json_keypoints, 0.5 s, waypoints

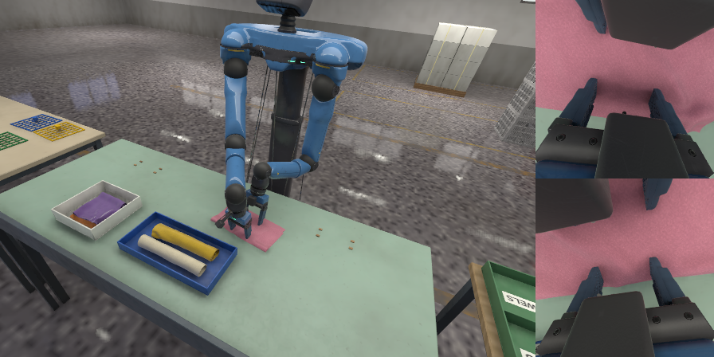R 529 79 16, -17 1 -99, 13 99 -1, 69. L 442 88 18, 28 -1 -96, -12 -99 -2, 77. Base. Camera 1186 443 824, -76 -30 -58, -42 90 8
{"right": {"points": [549.4, 77.6, 134.6, 523.5, 34.8, 16.8, 535.2, 122.7, 15.7]}, "left": {"points": [408.3, 89.5, 133.4, 435.9, 40.0, 17.1, 447.9, 135.8, 19.3]}, "base": [0.0, 0.0, 0.000]}

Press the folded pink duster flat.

{"right": {"points": [544.6, 77.3, 131.0, 519.4, 44.6, 13.5, 528.2, 110.7, 12.1]}, "left": {"points": [404.7, 88.1, 128.5, 432.2, 50.6, 11.4, 441.5, 126.6, 14.3]}, "base": [0.0, 0.1, 0.000]}
